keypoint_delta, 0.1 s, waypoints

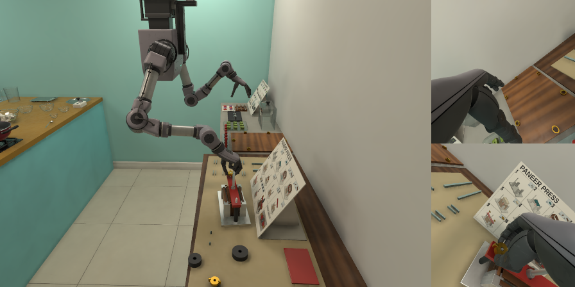R 74 646 1088, 2 100 -2, 100 -2 6, 21, tips 14 27 124, 22 64 125, 5 64 125, -12 43 55, -28 40 51. L 173 453 1794, 0 100 0, -100 0 5, 96, tips 15 12 123, 26 -105 124, 5 -106 125, -16 -106 122, -40 -102 103. Base. Camera 788, 0 41 91, 100 0 0

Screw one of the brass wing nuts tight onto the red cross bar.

R500500500516500500487500498t503516496i500494498m500493498r500499501l500500500 L500500500t500500500 B500500500
